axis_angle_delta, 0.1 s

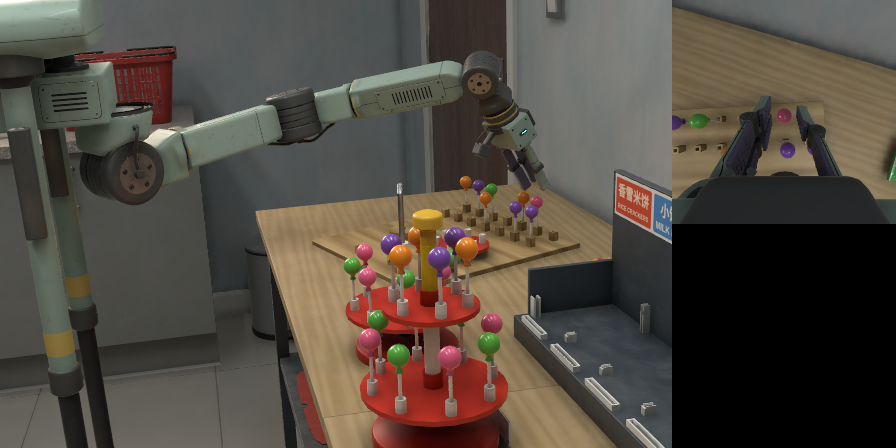R 995 64 126, 48 14 -87, 28 -96 0, 32. Base. Camera 358 -1520 544, 14 95 -28, 98 -17 -6

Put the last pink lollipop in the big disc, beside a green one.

position: 0.1 -0.1 -1.6; rotation: -0.33 -0.95 0.00 0.5
base: 0.0 0.0 0.0
